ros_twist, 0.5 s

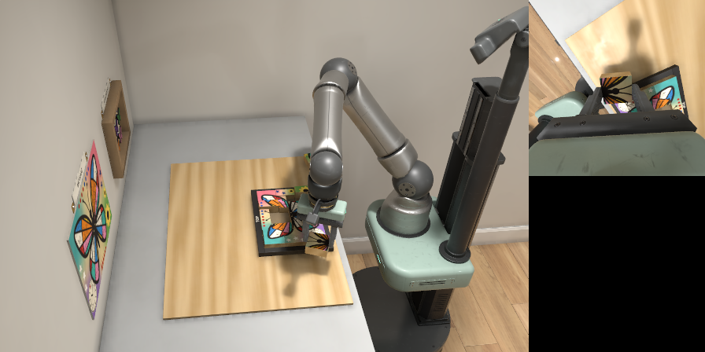R 362 238 105, 0 0 -100, 93 -37 0, 54. Base. Camera 597 1153 1066, -8 -77 -63, -100 10 1

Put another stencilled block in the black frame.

twist: {linear: {x: 0.107, y: -0.236, z: -0.004}, angular: {x: 0.01, y: 0.00, z: 0.60}}
gripper: {position: 0.048}
cmd_vel: {linear: {x: 0.000, y: 0.000}, angular: {z: 0.000}}
